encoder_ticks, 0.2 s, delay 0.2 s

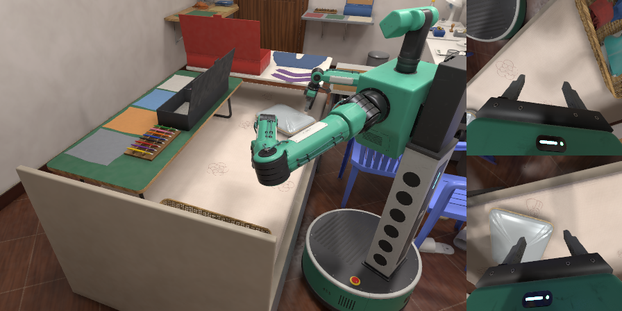R joints 54 43 -59 85 63 -84 8, 664 -306 232, 12 6 -99, -45 89 0, 80. L joints 26 82 -43 132 71 -79 29, 388 380 286, 6 -2 -100, 34 94 0, 80. Torso joints 548. Base. Camera -406 1269 1150, 61 -55 -57, -67 -75 0
2658,2543,1378,3018,2767,1097,2133,80,2338,2977,1558,3551,2854,1146,2374,80,548,0,0,2048

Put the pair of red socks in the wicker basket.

2658,2544,1378,3020,2767,1096,2134,80,2424,2803,1529,3557,2795,993,2601,80,548,0,0,2048
